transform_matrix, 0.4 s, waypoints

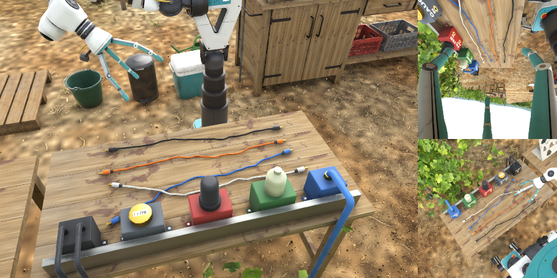R 456 -381 1137, 26 63 -73, -79 58 21, 175, tips 0 -96 200, 83 48 200, -83 48 200. Base. Camera 1381 -362 1705, -70 16 -69, 24 97 -1
matrix: -0.555 -0.789 0.263 0.456 -0.524 0.577 0.626 -0.381 -0.646 0.210 -0.734 1.137; gripper: 0.175; thumb: 0.000 -0.096 0.200; index: 0.083 0.048 0.200; middle: -0.083 0.048 0.200
base: 0.000 0.000 0.000

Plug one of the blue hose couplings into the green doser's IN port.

matrix: -0.024 -0.971 0.239 0.503 -0.521 0.217 0.826 -0.292 -0.853 -0.105 -0.511 1.056
